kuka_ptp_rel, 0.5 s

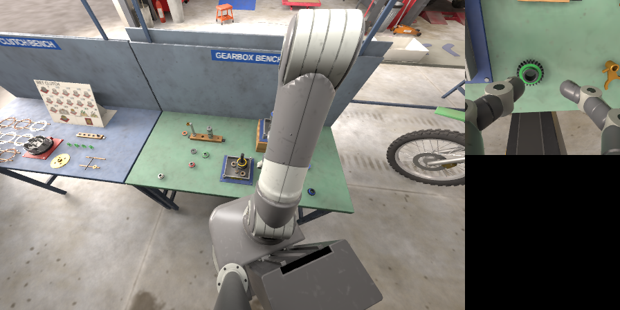R joints 24 21 -10 146 -10 15 87, 300 -192 122, -4 -8 -100, -47 -88 9, 39, tips 0 -32 176, 30 124 157, 0 30 178, -30 124 157. Torso joints 917. Base. Head -19 58. Camera 6 134 892, 51 -17 -84, -33 -95 0

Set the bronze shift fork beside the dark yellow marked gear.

PTP_REL {A1 23.25, A2 8.46, A3 3.75, A4 -5.22, A5 3.17, A6 -4.82, A7 -10.80}
